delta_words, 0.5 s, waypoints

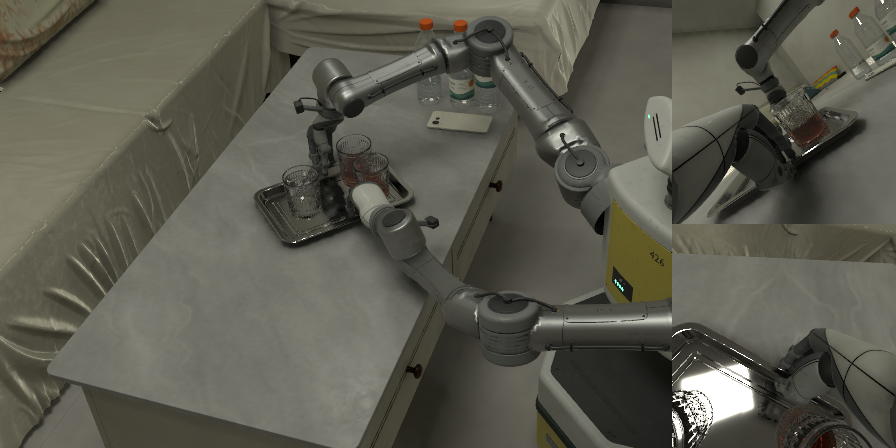R -156 1282 1827, 6 89 -46, -38 44 81, 2, tips 19 49 132, 25 69 136, 6 66 135, -12 67 131. L -69 1278 1656, -27 79 56, 33 62 -71, 6, tips 16 -33 134, 25 -55 134, 6 -55 134, -11 -53 131. Camera 1754, -6 62 78, 99 10 0

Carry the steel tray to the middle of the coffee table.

R left 5 up 4 away 8 tipaway 0 open 14t498488501i500507500m500508500r500509500 L right 4 up 2 near 9 tipaway 0 open 13t499506500i500489500m500491500r500490500
